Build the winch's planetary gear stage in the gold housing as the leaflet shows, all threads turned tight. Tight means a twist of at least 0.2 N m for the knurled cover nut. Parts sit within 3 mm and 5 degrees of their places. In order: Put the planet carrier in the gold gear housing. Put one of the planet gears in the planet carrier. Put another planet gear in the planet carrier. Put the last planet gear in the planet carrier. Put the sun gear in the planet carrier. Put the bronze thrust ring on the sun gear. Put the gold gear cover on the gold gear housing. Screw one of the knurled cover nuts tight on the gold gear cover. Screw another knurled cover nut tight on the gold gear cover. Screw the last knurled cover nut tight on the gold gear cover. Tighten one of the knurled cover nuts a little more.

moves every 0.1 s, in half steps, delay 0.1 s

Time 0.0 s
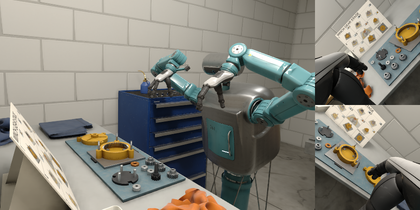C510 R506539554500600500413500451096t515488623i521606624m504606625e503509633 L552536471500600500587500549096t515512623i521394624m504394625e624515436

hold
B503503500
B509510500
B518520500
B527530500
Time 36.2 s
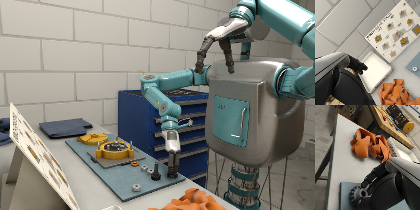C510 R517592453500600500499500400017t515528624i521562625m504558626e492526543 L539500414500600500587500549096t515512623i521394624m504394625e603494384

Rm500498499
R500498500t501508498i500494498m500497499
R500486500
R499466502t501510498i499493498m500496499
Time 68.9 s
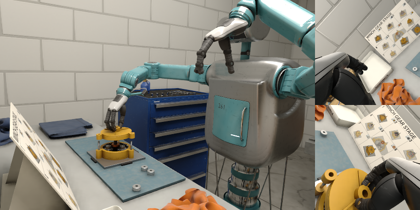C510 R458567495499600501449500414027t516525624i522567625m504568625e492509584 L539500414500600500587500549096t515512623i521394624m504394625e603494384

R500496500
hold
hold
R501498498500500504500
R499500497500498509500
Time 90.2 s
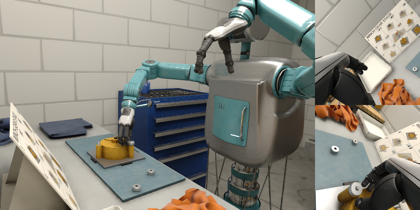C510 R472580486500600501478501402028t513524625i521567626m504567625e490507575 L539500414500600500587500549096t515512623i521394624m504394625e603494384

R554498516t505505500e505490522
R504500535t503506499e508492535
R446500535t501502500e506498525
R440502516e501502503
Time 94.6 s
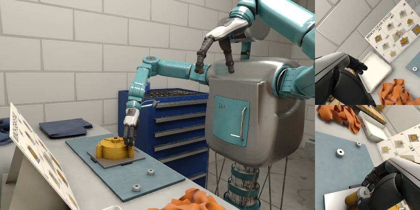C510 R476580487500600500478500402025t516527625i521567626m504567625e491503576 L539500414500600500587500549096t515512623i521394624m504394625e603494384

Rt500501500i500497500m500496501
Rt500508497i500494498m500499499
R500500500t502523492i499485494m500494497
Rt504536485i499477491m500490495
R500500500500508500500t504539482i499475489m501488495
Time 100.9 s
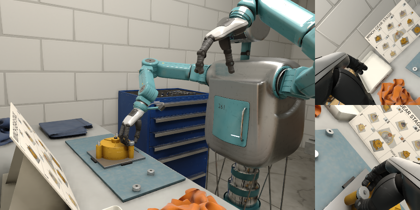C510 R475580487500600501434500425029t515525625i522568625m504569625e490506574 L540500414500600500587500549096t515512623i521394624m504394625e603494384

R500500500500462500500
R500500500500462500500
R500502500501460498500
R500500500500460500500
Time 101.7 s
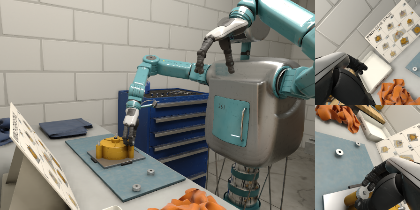C510 R475580487500600500478500403029t515525625i522569625m504569625e491502576 L539500414500600500587500549096t515512623i521394624m504394625e603494384

hold
hold
R480500495t500503499i500499500m500499500
R469500490t501507498i499496499m500498499
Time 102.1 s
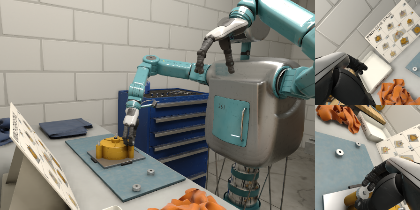C510 R474579487500600500478500402029t515525624i522568625m504569625e490502575 L540500414500600500587500549096t515512623i521394624m504394625e603494384

R508500484501500498500t500503500i500499500m500499500
R554500483t501507499i500497500m500498500
R563498503t504512497i500496499m500497499
R537498524t506505500i500501500m500500501
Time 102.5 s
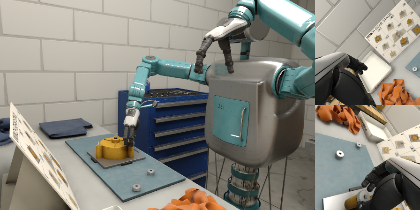C510 R478580485501600500478501402027t512524624i521565625m504567625e490502574 L539500414500600500587500549096t515512623i521394624m504394625e603494384

R475500535m500501501
R430502527e502520519
R433504502t500497500m500495498
R469504477
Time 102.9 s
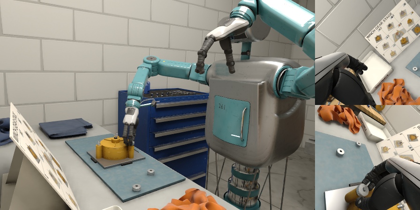C510 R473579490500600500478500402028t515528624i522572626m504569626e491503578 L540500414500600500587500549096t515512623i521394624m504394625e604494384

R526500463t500499500i499497500
R563498474
R563498503
R534498527t505506499
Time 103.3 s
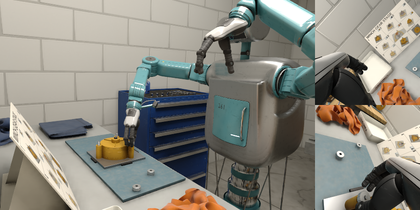C510 R479579485501600500478500402029t513523625i521567625m504567625e490503574 L539500414500600500587500549096t515512623i521394624m504394625e603494384

R474502537
R435502527t500501500e503500512
R455504508m499495499e499494493
R498504486m499495499
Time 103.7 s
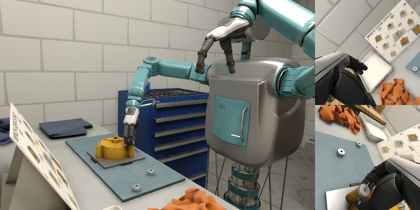C510 R474579490500600500479500402029t515527624i522573626m505569626e491503579 L540500414500600500587500549096t515512623i521394624m504394625e604494384

R517502483i500494499m500499500
R510500492i500495499
Ri500499499
hold
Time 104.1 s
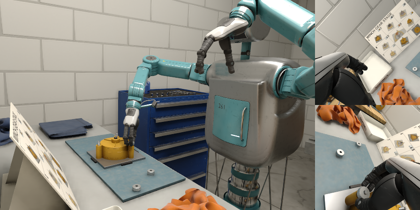C510 R476580488500600500478500402025t515526624i521566625m504567625e491502576 L540500414500600500587500549096t515512623i521394624m504394625e603494384

Ri500501500
hold
R498500499
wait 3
Rt500505500i500496500m500495500
hold
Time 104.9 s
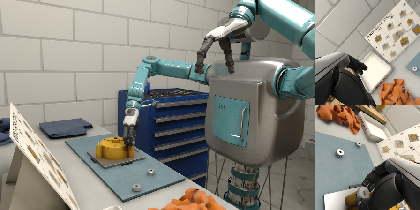C510 R475580487501600500478500402026t515526624i521567625m504567625e491502576 L539500414500600500587500549096t515512623i521394624m504394625e603494384

Rt500500499i500496500m500495500
Rt500502500i500499500m500499500
Rt501516496i500491498m500496498
Rt503530489i499483494m500491496
Rt505538482i499477490m500488494
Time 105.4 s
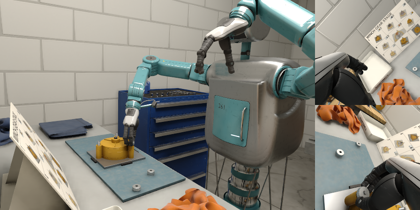C510 R475580487501600500478500402019t515529624i521564625m504563625e491502576 L539500414500600500587500549096t515512623i521394624m504394625e603494384

hold
R498500499499508502500t505537483i498476490m501487494
R498500499499522502500
R498500499500534500500
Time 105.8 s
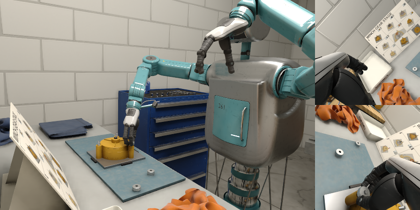C510 R476580487500600500475500403018t514530624i519563625m504563625e491502576 L540500414500600500587500549096t515512623i521394624m504394625e603494384

R496500500500538500500
R496500500500532500500
R496500500499522502500
R495500502499516502500
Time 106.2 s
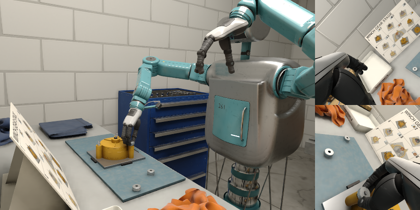C510 R476580487500600500453500411018t511530624i517564625m504563625e490503576 L540500414500600500587500549096t515512623i521394624m504394625e603494384

R495500502500514500500
R495500502500514500500
R495500502502512501500t511538482
R495500502502512501500
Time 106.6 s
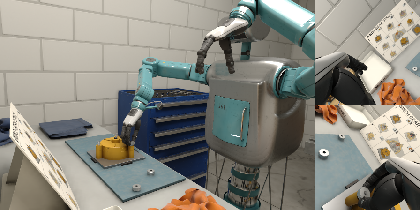C510 R476580487500600499446499416018t510530624i517564625m504563625e490505576 L540500414500600500587500549096t515512623i521394624m504394625e603494384

R495500502500514500500
R497500503500514500500e499498497
R497500503500514500500
R497500503502514501500t513538483
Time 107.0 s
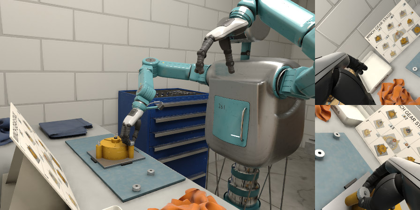C510 R476580487500600499439500421018t509530624i517564625m504563625e490505575 L540500414500600500587500549096t515512623i521394624m504394625e603494384

R495498502501514503500
R495500502499518502500
R497500503500528500500t514538482
R500500500500500500500
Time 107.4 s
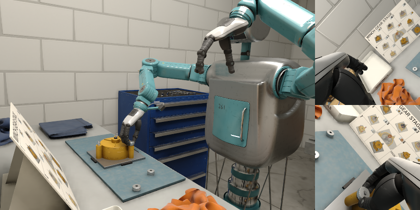C510 R475580487500600499431499428018t509530624i517564625m504562625e490506574 L540500414500600500587500549096t515512623i521394624m504394625e603494384

hold
hold
hold
hold
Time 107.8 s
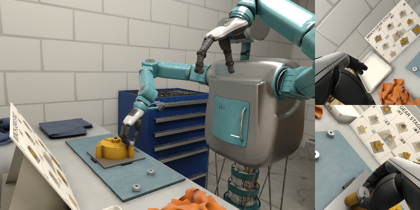C510 R475580487500600499433499426018t511530624i517564625m504562625e490506575 L539500414500600500587500549096t515512623i521394624m504394625e603494384

R500498500t513535486i503476490m500490496
Rt506517495i502490497m500495498
R501496498t499500500i499500500m500501500
R501494498500500500500t499499500i496501500
R501486498t500498500i498501500m500502500
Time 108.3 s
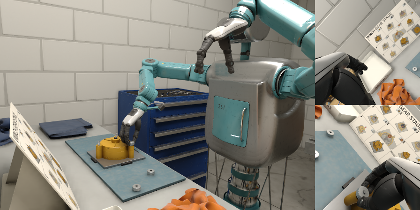C510 R475579488500600499433499426019t511529624i519565625m504562625e490506575 L539500414500600500587500549096t515512623i521394624m504394625e603494384

R501480498t501499500i499502500m500502500
R510472489500498500500t501497500i499504500m500504500
R519472473500492500500t502494500i501506500m500506500e499478479
R537484449500484500500t503496500i502503500e495484454
